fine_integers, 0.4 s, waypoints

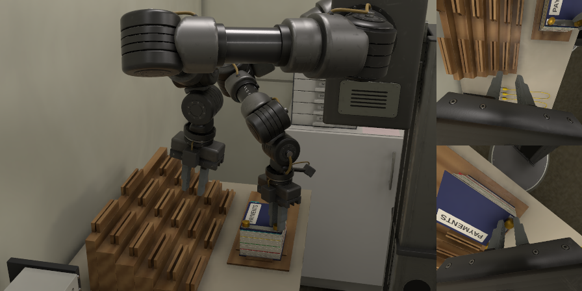R 229 56 109, 0 0 -100, -76 65 0, 19. L 408 195 259, 13 -8 -99, -98 15 -14, 28. Base. Camera 101 1290 830, 21 -90 -38, -98 -22 0
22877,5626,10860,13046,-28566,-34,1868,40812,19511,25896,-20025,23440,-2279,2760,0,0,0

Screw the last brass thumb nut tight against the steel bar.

22904,5632,10853,13045,-28564,-33,3368,40825,19524,25885,-20027,23442,-2284,2760,4,-1,-5
